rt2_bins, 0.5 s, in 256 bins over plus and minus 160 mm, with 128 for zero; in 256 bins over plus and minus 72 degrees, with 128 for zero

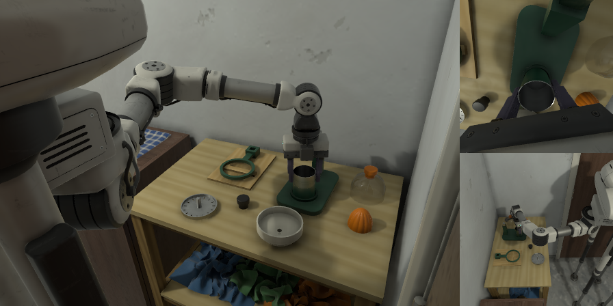R 752 -120 73, 1 -1 -100, 50 -87 1, 60. Base. Camera 43 -417 593, 69 53 -50, 58 -81 -7

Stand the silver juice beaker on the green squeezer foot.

0 128 128 129 128 128 128 89 128 128 128
